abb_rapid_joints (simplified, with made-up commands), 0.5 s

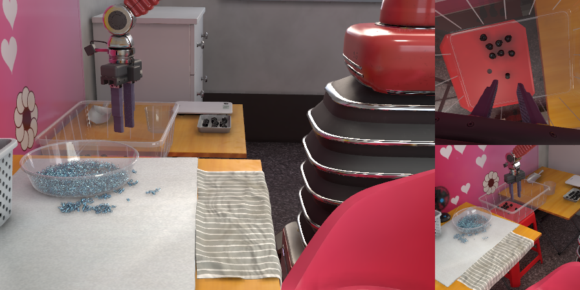R joints -2 76 54 0 50 -158, 748 33 112, 0 0 -100, -34 -94 0, 42. Camera 474 1390 504, 2 -95 -31, -100 -2 1
MoveAbsJ [-2.5,76.1,54.3,0.3,49.5,-157.8], v10, fine, tool0;
g_MoveTo 42.4;

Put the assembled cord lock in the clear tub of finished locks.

MoveAbsJ [-2.4,66.8,59.6,0.3,53.6,-157.8], v200, fine, tool0;
g_MoveTo 70.4;
